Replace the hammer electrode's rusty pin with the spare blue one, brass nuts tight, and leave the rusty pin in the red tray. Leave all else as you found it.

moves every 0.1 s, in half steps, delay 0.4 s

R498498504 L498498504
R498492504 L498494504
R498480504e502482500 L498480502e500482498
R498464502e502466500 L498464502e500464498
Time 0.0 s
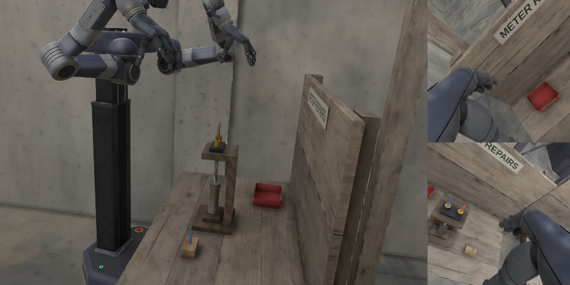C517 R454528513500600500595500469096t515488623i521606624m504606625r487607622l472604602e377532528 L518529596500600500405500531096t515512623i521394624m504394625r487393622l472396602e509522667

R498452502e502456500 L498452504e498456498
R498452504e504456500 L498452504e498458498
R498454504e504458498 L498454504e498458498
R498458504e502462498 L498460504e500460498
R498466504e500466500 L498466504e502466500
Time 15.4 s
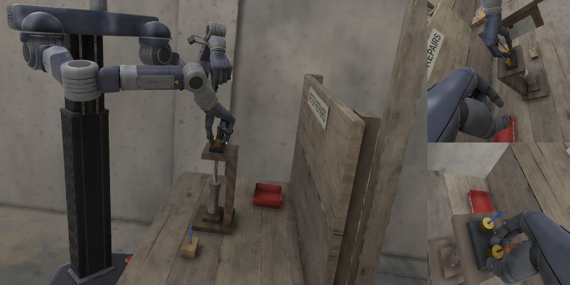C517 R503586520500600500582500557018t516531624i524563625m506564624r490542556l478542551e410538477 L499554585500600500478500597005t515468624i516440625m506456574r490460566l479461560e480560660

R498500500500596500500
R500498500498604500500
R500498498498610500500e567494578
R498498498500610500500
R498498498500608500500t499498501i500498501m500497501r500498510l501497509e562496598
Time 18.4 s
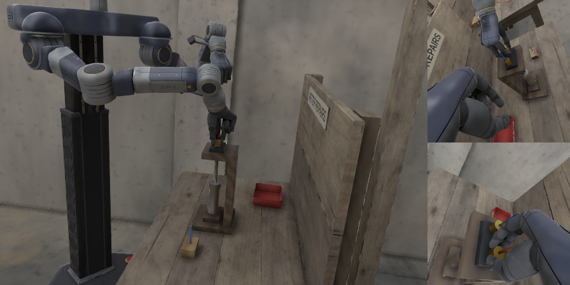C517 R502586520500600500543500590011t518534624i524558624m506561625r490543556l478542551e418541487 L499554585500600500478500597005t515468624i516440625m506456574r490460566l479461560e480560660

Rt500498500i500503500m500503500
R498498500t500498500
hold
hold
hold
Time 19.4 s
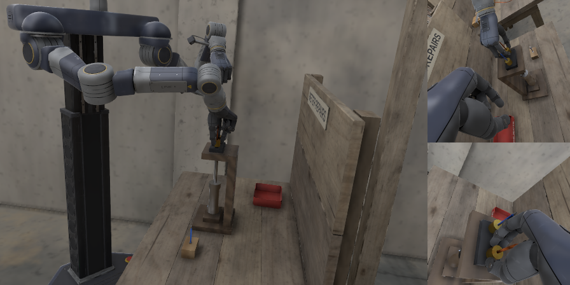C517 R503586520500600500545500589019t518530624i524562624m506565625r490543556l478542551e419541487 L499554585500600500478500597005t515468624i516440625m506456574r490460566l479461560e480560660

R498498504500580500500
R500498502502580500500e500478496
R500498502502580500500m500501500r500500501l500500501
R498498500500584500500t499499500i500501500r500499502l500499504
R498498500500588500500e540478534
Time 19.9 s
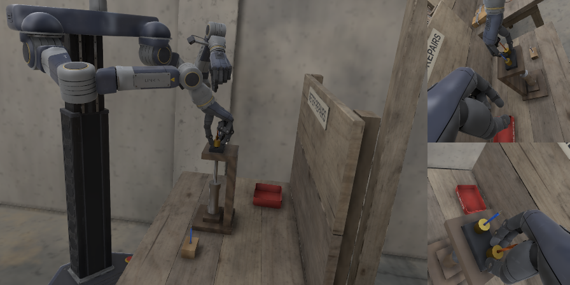C517 R503586520500600499591500541019t518530624i524562625m506565625r490543556l478542551e409539477 L499554585500600500478500597005t515468624i516440625m506456574r490460566l479461560e480560660

R498498500500596500500r500499502l501499502
R500498500500604500500t499500500i500501501r500499503l500500501e562490568
R500498500500610500500t499499500i500502501r500499504l501499503
R498498500500610500500t498500501i500500501m500498500r500499507l501499505e566500598
R496500500500598502500t499499500i500495500m500495500
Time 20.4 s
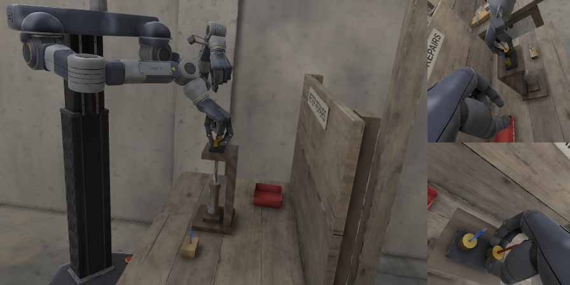C517 R503586520500600500593500464021t517529624i524563624m506566625r490542558l478541554e414533480 L499554585500600500478500597005t515468624i516440625m506456574r490460566l479461560e480560660

R496500500500582502500m500495500
R494500500498532502500t500501500i500498500m500497500
R494500500500470500500t500507499i499499499m500498499r500500499e490496473
R494500498500426500500t501513497i499496498m500495497r500500497l500500498
R494498498500402500500t501517495i499493497m500493496e450496411
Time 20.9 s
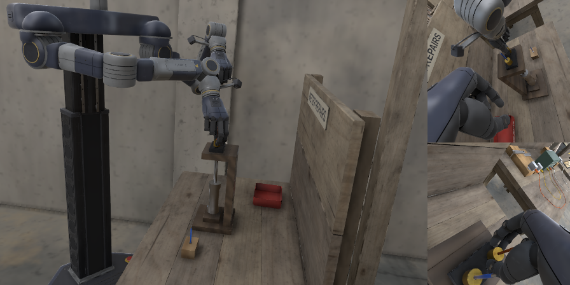C517 R504586520500600501524500403019t515528624i524562626m506563626r490540566l479539559e429533502 L499554585500600500478500597005t515468624i516440625m506456574r490460566l479461560e480559660

R494498500500392500500i499494498m500493496r500500497l500500497
R494498500500390500500t499515495m500493497r500500497e437502418
R496498500502396500500l501501498
R496496498502406500500i499494498r500500497l501501498e449504449
R496496498502412498500t498513496l500501498e462500464
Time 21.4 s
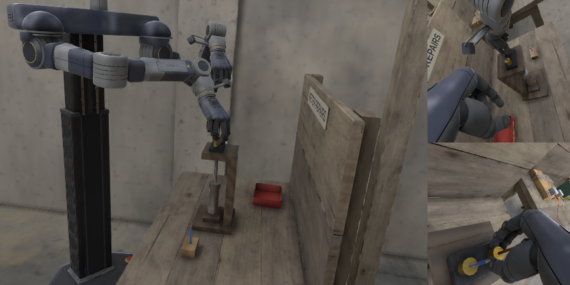C517 R503586521500600500566500425012t517533624i524559624m506561625r490540563l479540557e425532494 L499554585500600500478500597005t515468624i516440625m506456574r490460566l479461560e480559660

R498496498500416498500r500500497l500500498
R498496496500420498500
R498496496502422500500r499501498l500501498
R498498496502420500500
R498498498502418500500t498512496i499496499
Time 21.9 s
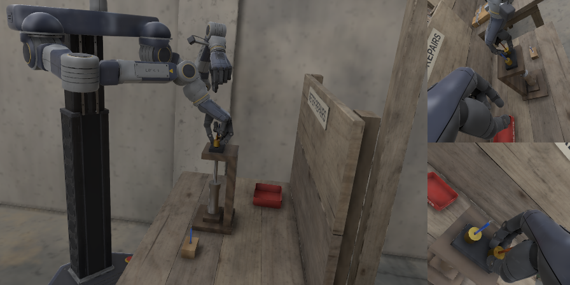C517 R503586521499600500600501507012t517533624i524558624m506562625r491540560l479541554e411533477 L499554585500600500478500597005t515468624i516440625m506456574r490460566l479461560e480560660

R498498498502422500500t499505499i499498500m500497499l500499500e541506539
R500498498502428500500t500499500i500501500m500501500r501499501l500499501
R500498498500470498500t500498500i500502500m500502500
R498498500500528498500t499497500i500502500m500503500
R498498500500564500500i500502500e462498462
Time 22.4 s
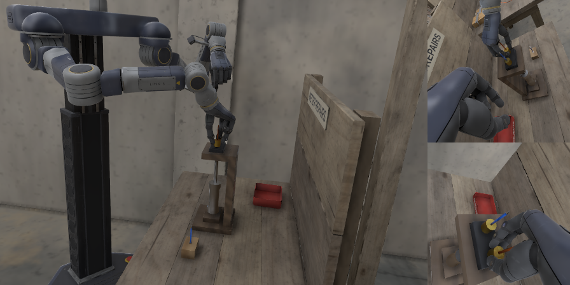C517 R502586520499600500568501573012t517533624i524558624m506562625r490541557l478542552e412541480 L499554585500600500478500597005t515468624i516440625m506456574r490460566l479461560e480560660

R496498500502576500500m500501500
R496498500502578500500
R498498502502578500500
R500498504500578500500e498494498
R498498502500580500500i500499499
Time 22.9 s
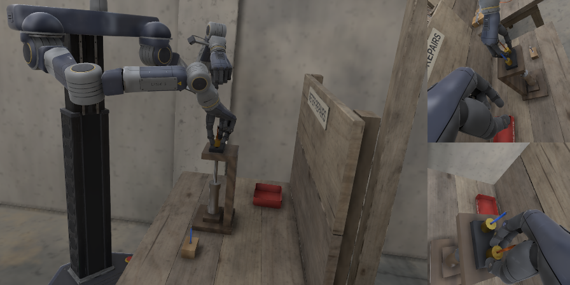C517 R503586520500600499574501567019t517530624i524562625m506565625r491540558l478541553e412541480 L499554585500600500478500597005t515468624i516440625m506456574r490460566l479461560e480560660

R498498500500586500500t500501500
R500498500500592500500t499500500i500502500r500500502l501499502
R500500500500598500500
R500498500500606500500e562490568
R500498500500610500500r499500501l500500501
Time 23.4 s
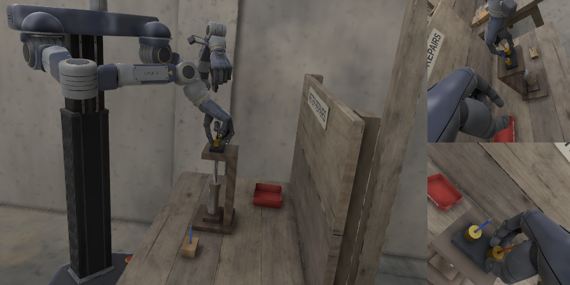C517 R503586520500600500600500499019t517529624i524561624m506565625r491540558l478541553e410537477 L499554585500600500478500597005t515468624i516440625m506456574r490460566l479461560e480560660

R500498500500610500500t499501500i500501501m500499500r499500505l500499505e564496596
R496500500500598500500t499504500i500498501m500496500r499500506
R494498500498582502500t499500500m500496500
R494500498500532502500i500495500m500498500
R496500500500470500500t500505499i499499499m500499499r500501500e488494471
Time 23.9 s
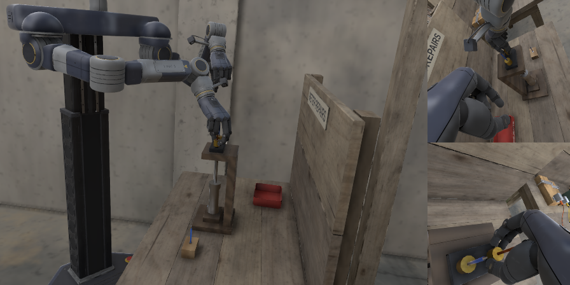C517 R504586520500600501556500417020t516529624i524563624m506565625r490540561l479540555e424535492 L499554585500600500478500597005t515468624i516440625m506456574r490460566l479461560e480560660

R494500498500426500500t501511497i499497498m500496498r500500497l500501498
R494498498500402500500t500509498i499499499m500497499l501500497
R494498500500392500500m500496498r500500497l501501497e440504412
R496498500500390500500t498508498i500498500m500495498r500500497l501501497
R496498500500396500500t498510497i500496499r500500497e440508434
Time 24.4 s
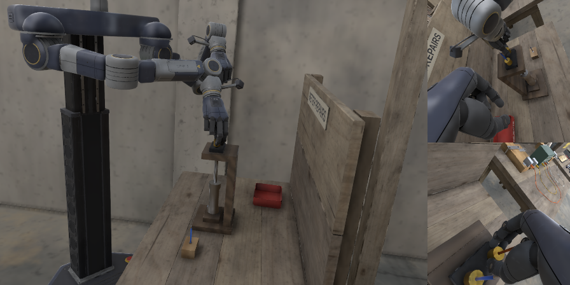C517 R504586521500600500533500406016t516531624i523560625m506563625r490540566l479539559e430534504 L499554585500600500478500597005t515468624i516440625m506456574r490460566l479461560e480560660

R496498500502402500500t498512497m499494498r500500497l500500498e447502447
R496498498502408498500t499514495i499495498m499493497r500501497l500500498e460502462
R498498496502414498500m500492497l500500498
R498496498502420498500t499514495i499495498m500491496r500501497l500501498
R498496498502420498500l500501498
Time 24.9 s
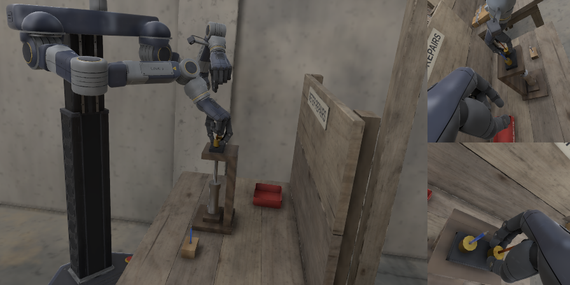C517 R503586521499600499597501475014t516532624i524560625m507563625r490540561l479540555e415535482 L499554585500600500478500597005t515468624i516440625m506456574r490460566l479461560e480560660

R498498498500420500500
R500498498500420500500t498512496i499496499m500492497r500501499
R500496498502422500500t499505499i500498500m500497499e543502541
R500496498502430500500t500499500i500501500m500501500r500500501l500500501
R500498500500476498500t500498500i500502500m500502500
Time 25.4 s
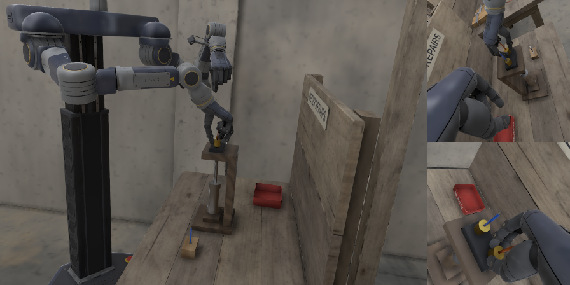C517 R502586520500600500586501551013t517533624i524559624m506563625r490541557l478541552e409540477 L499554585500600500478500597005t515468624i516440625m506456574r490460566l479461560e480560660

R498498502500532498500m500502500
R496498500500566500500m500501500e459498461
R496498500502578500500
R496498502502582500500
R498498502500582500500
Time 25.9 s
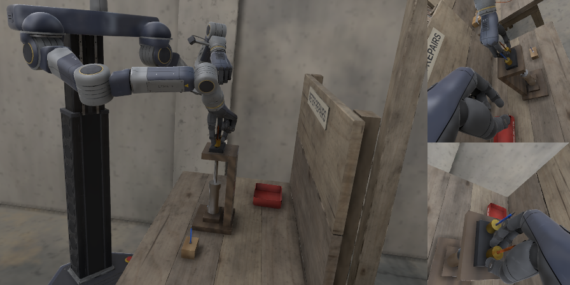C517 R503586520500600499555500584018t517530624i524561624m506564625r490541557l478541552e417542485 L499554585500600500478500597005t515468624i516440625m506456574r490460566l479461560e480560660

R500498502500580500500i500500499
R500498502500580500500
R498498502500584500500
R498498500500588500500
R500498500500596500500e551488551
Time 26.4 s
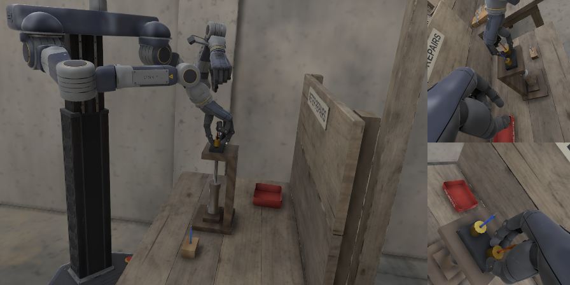C517 R503586520500600500597500526018t517530624i524562624m506565625r490541558l478541552e409538476 L499554585500600500478500597005t515468624i516440625m506456574r490460566l479461560e480560660

R500498498500606500500t500499500i500501501r500499502l500500501
R500498500500610500500e568490586
R498500500500610500500t498499501i500502502m500499501r500499508l501498507
R498498500498598500500i500498501m500496501
R494500500500580502500i500497500
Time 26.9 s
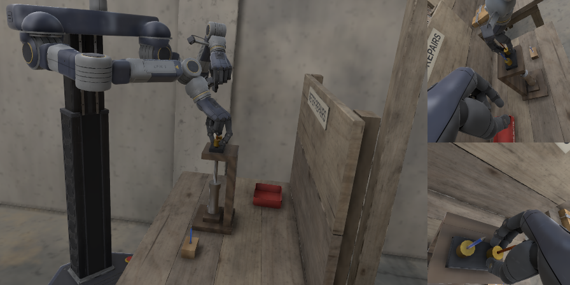C517 R503586520500600500584500445018t517530624i524562624m506565625r490541558l478541552e417533484 L499554585500600500478500597005t515468624i516440625m506456574r490460566l479461560e480560660

R492500501500550502500t500503499i500499499m500499499
Rt501510498i499498499m500497498r500501499l500500499
R496500500500502500500t501511497i499497499m500496498r500500497l501500497
Rt500507498i499497499m500497498
Rt500508498i499497499m500496498r500500497l501500497
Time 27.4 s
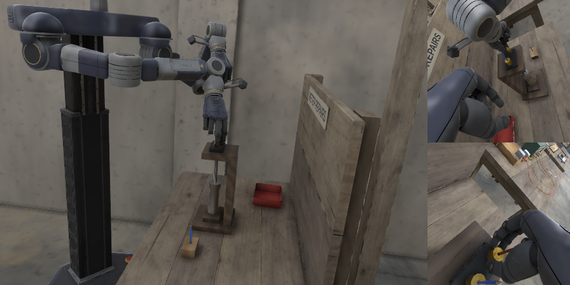C517 R504586520500600500511500401018t515528625i524561625m506562626r490540566l479539559e432533507 L499554585500600500478500597005t515468624i516440625m506456574r490460566l479461560e480560660

Rt500509497i499496499m500495498r500500497
Rt501510497l500500498
R496498498500490500500r500500497l500500498
R496498498500462500500i500496499l500500498e483492459
R496498500500432500500t500510497r500501497l500501498
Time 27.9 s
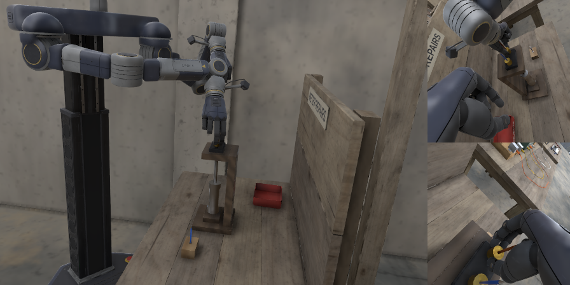C517 R504586520500600500508500400015t515532624i523561625m506562625r490540562l479539556e433533510 L499554585500600500478500597005t515468624i516440625m506456574r490460566l479461560e480560660

R496498500502410500500t499511497i500495499m500494498l500501498
R496498500502396500500t499512496e442500408
R496498500500390498500t499514496i499494498m500493497r499501499l500501499
R496498500500394498500t499515495r499501499e437506426
R496498500502402500500m500493497l500501499e446500443
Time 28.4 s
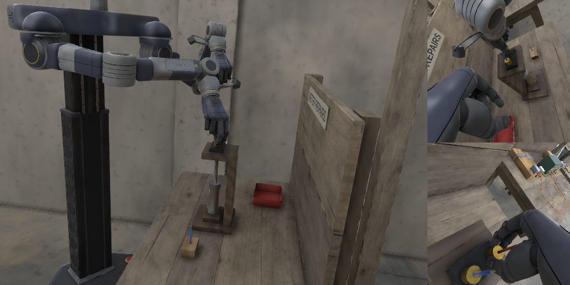C517 R504586521499600500543500410014t516532624i524560625m506562625r491540558l479540553e429532501 L499554585500600500478500597005t515468624i516440625m506456574r490460566l479461560e480559660

R496498500502408500500r500501499l500501499
R498498498502416498500e466514472
R498498498502420498500
R498498498500420500500
R498498498500420500500
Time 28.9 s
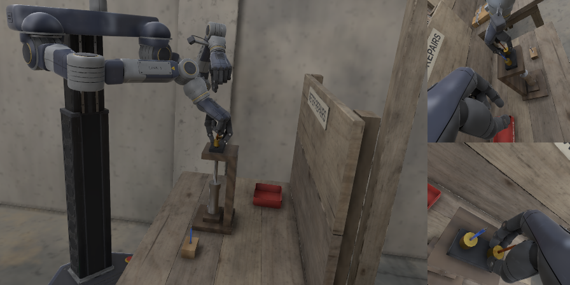C517 R503586521499600500599501485013t516533624i524559625m506562625r490542557l478541551e413533480 L499554585500600500478500597005t515468624i516440625m506456574r490460566l479461560e480560660

R496498500500420498500
R496498500500420498500t499509498i499497499m500496499e536510534
R498498500500424500500t500501500i500499500m500499500
R498498500500448500500t500499500i500501500m500501500
R496498502500504500500t500498500i500502500m500503500
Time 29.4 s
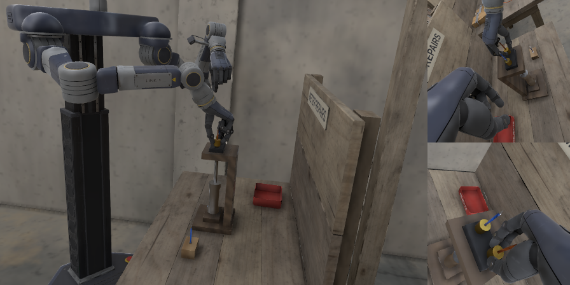C517 R503586520499600500582500557013t516533624i524559625m506562625r490542556l478542551e409539477 L499554585500600500478500597005t515468624i516440625m506456574r490460566l479461560e480560660

R496498500498554500500
R494498498500576498500m500501500e457492457
R496498500500580498500i500501500
R498498502500580500500
R498500504500578500500e498492496
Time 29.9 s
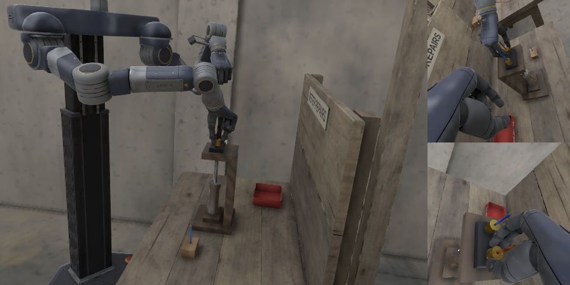C517 R503586520499600500560500580018t516530624i524561625m506564625r490542556l478542551e416541484 L499554585500600500478500597005t515468624i516440625m506456574r490460566l479461560e480560660

R498500502500580500500i500501500e508504507
R498498500502584500500t500499500i500502500m500501500r500498503l500499501
R500498500500588498500
R500498500500596500500l500499501e549486545
R500498500500604500500t500499500r500500502l500500501
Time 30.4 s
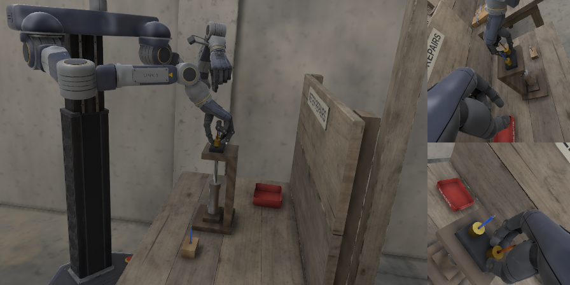C517 R503586521499600500598501519019t516530624i524563625m506564625r490542556l478542551e409537476 L499554585500600500478500597005t515468624i516440625m506456574r490460566l479461560e480560660

R500498500498610500500r500499503l501499505e567486580
R498498500500610500500i500501500r500501504
R498496498500604500500t500504500i500496500m500496500r500500506l501499506
R496498498500588502500
R494500500500548502500t499504500m500496500
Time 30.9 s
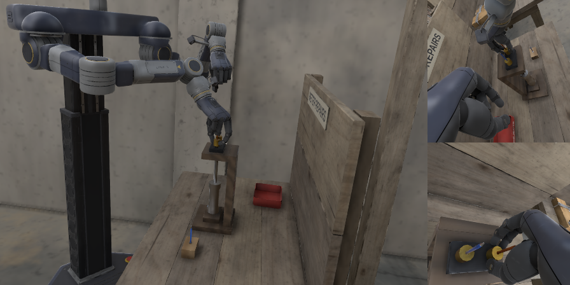C517 R503586521500600501576500435021t515529624i524565625m506565625r490540560l478541552e419535486 L499554585500600500478500597005t515468624i516440625m506456574r490460566l479461560e480560660

R494500500498488500500t500502500i499501500m500499500e497494492
R496500500500438500500t501508498i499498499m500496498r500500499l500500499
R496500498500408500500t502514496i499495499m500493497r500500497l500500497e454498415
R494500500500394500500t501516494i499493498m500492496
R494498500500390500500t500516495i499494498m500492497r500500497e434506414
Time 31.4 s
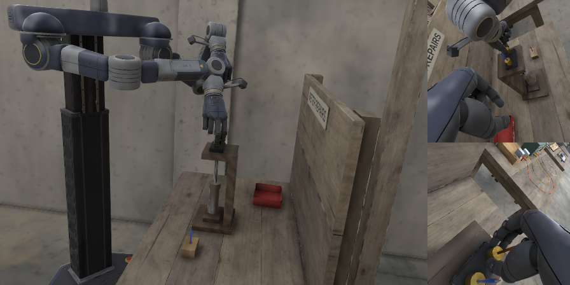C517 R504585521500600500517500401016t515531624i524561625m506563626r490540566l479539559e431535507 L499554585500600500478500597005t515468624i516440625m506456574r490460566l479461560e480560660

R496498500500394500500t498515495i499493498m500491497r500500497l501501498
R496498500502400500500r500500497l501501498e444502443
R496498500502406500500i499494498r500500497l501501498
R496498498500414498500r500500497l500500498e468512474
R498498498502420498500
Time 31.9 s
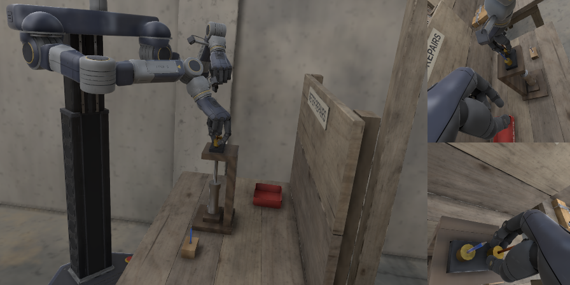C517 R503586521499600500588500453012t518534624i523560624m506562625r490540563l479539556e419535486 L499554585500600500478500597005t515468624i516440625m506456574r490460566l479461560e480560660

R498498498502422500500r500501498l500500498
R498498498502420500500
R496498498500418500500
R496498498500420498500t499508498i499497499m500496498e538506536
R498498498500424498500t500499500i500499500m500499500r500499501l500500501
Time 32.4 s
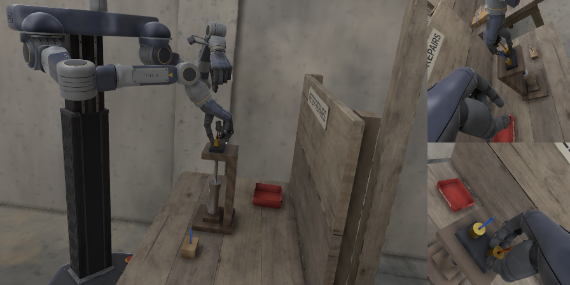C517 R503586521500600500594500533012t517533624i523559624m506562625r490540559l479540553e409538476 L499554585500600500478500597005t515468624i516440625m506456574r490460566l479461560e480560660

R498498500500460500500t500499500i500501500m500502500
R498498500500518500500t500498500i500503500m500503500
R496498500498560500500t499499500e466500464
R496498500500576500500m500502500
R496498500500580498500e470478468
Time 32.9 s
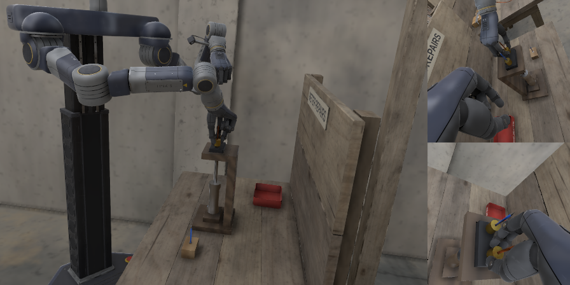C517 R503585520500600501550500586015t518531624i524560625m506562625r491540558l479540552e416542484 L499554585500600500478500597005t515468624i516440625m506456574r490460566l479461560e480560660

R498500502500580498500t500499500
R498500502500580500500e498478494
R498498502500580500500
R498498502500584500500t499499500i500501500r500500502l500500502
R500498502500590500500m500501500l501498503
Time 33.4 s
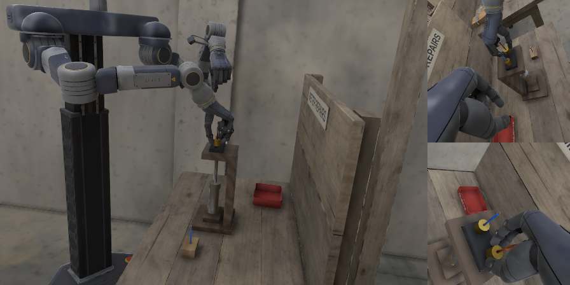C517 R503585520500600500590500544019t517530624i523563625m506565625r491540559l479540553e409540477 L499554585500600500478500597005t515468624i516440625m506456574r490460566l479461560e480560660

R500498500500598500500t498499500i500502500r499501504l501498503e551484549
R500498498500604500500r499500504l501498503
R500498500500610500500i500501501r500501503l500500502e565492582
R498500500500612500500t499501500i500501501m500499500r500500503l500501503
R496498500498600500500t500505500i500496500m500495500
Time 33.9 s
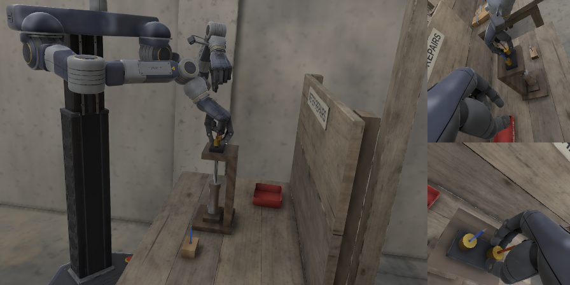C517 R503586521499600500594501466021t517529624i523564625m506566625r491540561l479539555e414534480 L499554585500600500478500597005t515468624i516440625m506456574r490460566l479461560e480560660

R494500500500584502500t500505500i500494500r500500502e542500588
R494500500500538502500t500505500m500495500
R494498500500476500500t500503499i500499499m500499499
R494500498500430500500t501509497i499498498m500495497r500500498l500500498
R494500498500404500500t501515494i499495497m500493496r500500497e450498411
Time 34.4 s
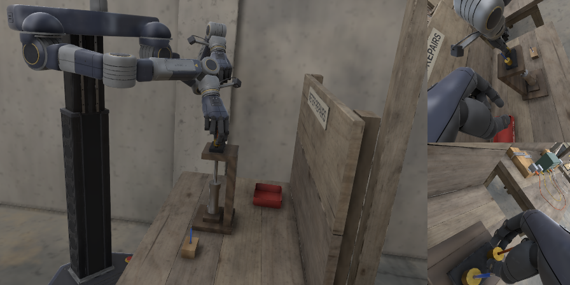C517 R504585520500600500525500403018t515530625i524564625m506563625r490540565l479539559e429533502 L499554585500600500478500597005t515468624i516440625m506456574r490460566l479461560e480560660

R496498500500392500500t500516495i499494498m500492497l501500497
R496498500500390500500t499515495r500500497e435504416
R496498498502396500500t498514495m499492497r500500497l501501498
R496498498502404500500r500500497l500500498e449500447
R496498498500410498500r500500497l500500498
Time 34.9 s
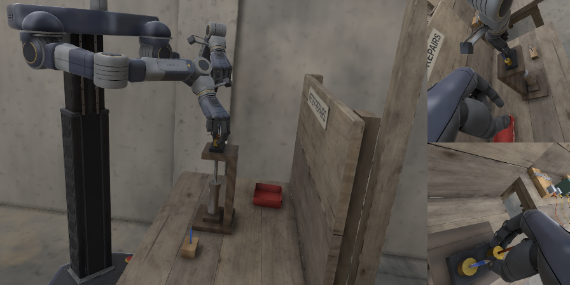C517 R503586521500600500565500424013t517533624i523560624m507562625r490540564l479539558e425533495 L499554585500600500478500597005t515468624i516440625m506456574r490460566l479461560e480559660

R496496498500416498500e470514476
R498496498502420500500t497513496r500501497l500501498
R498498496502420500500
R498498496502420498500
R498498498502418498500i499496499l500500499
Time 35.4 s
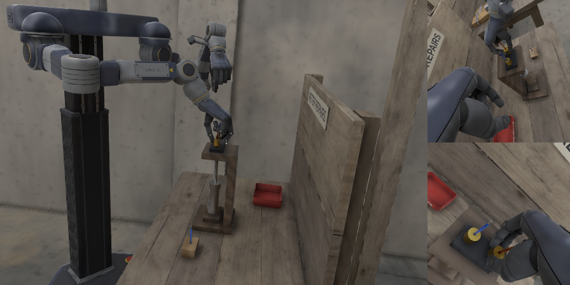C517 R503586521499600499600501505012t517534623i523559624m506562625r490540560l479540554e411534478 L499554585500600500478500597005t515468624i516439625m506456574r490460566l479461560e480560660

R498498498502420500500t498506498i500498500m500496499e541508539
R500498498500426500500t500499500i500501500m500501500l500500501
R500498500500448500500t500498500i500502500m500502500l500500501
R498498500500476500500t499498500i500503500m500503500r500500501
Ri500502500
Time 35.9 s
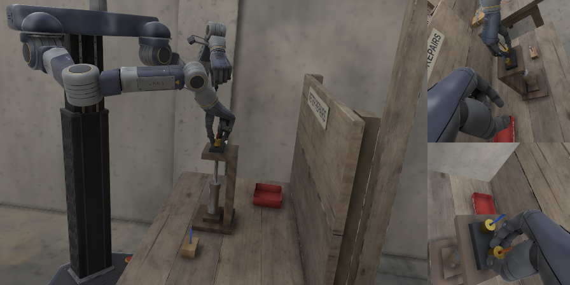C517 R502585520500600500569500573012t517534624i523559624m506562625r491541557l479541552e411541479 L499554585500600500478500597005t515468624i516440625m506456574r490460566l479461560e480560660

Rm500501500
hold
R498498502500518500500
R498498502500548500500e468504466
R496498500500568500500
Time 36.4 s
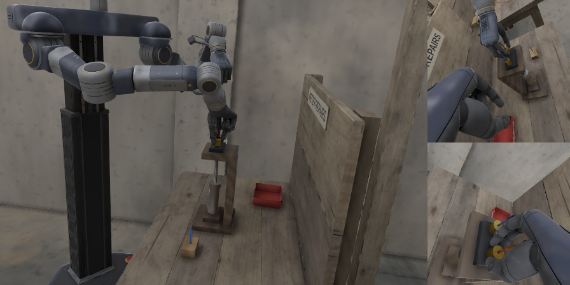C517 R503585520500600500543500590018t517531624i524563625m506565625r491541558l478540553e418540487 L499554585500600500478500597005t515468624i516440625m506456574r490460566l479461560e480560660

R496498500502576498500
R496498502502580498500t500501499e472474470
R496500502500580500500i500499500e485474483
R498498502500580500500e500500500
R500498502502582500500
